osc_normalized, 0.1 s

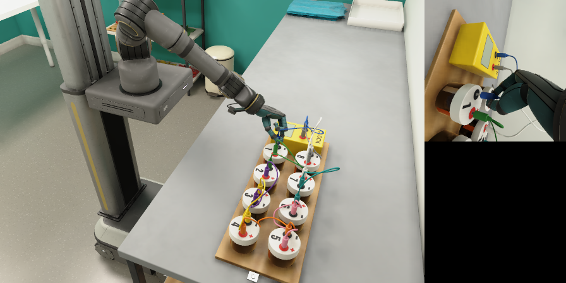R 578 -72 107, 48 -46 -75, 71 71 2, 0, tips 12 32 103, 14 44 104, 6 37 54. Base. Camera 691 -861 730, -30 71 -63, 92 38 -1

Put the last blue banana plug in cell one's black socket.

[-0.002, 0.005, -0.026, 0.000, 0.000, 0.000, 0.99, 0.000, 0.000, 0.000, -0.003, -0.009, -0.001, 0.000, 0.000, 0.000, 0.000, 0.000, 0.000]
